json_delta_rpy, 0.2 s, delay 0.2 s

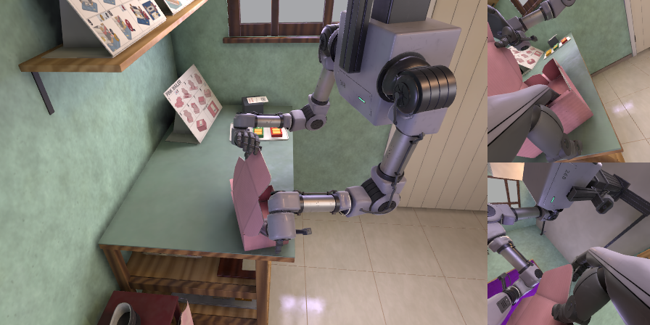R 386 -67 1036, 24 94 -23, -27 30 91, 52, tips 19 14 125, 24 81 125, 5 81 125, -14 81 122, -35 81 109. L 348 131 817, 0 -2 -100, 1 100 -2, 44, tips 15 -17 124, 23 -76 126, 5 -77 125, -13 -77 122, -34 -77 109. Base. Camera 553 811 1653, -13 -80 -58, -98 19 -4

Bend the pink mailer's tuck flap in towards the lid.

{"right": {"position": {"x": -3.0, "y": 0.1, "z": -3.1}, "rotation": {"roll": -1.6, "pitch": -6.6, "yaw": 1.2}, "grip": 0.25, "thumb": {"thumb_x": 1.1, "thumb_y": 12.8, "thumb_z": -3.0}, "index": {"index_x": -1.0, "index_y": -7.2, "index_z": -0.5}, "middle": {"middle_x": 0.0, "middle_y": -4.2, "middle_z": -0.6}}, "left": {"grip": 0.43}}
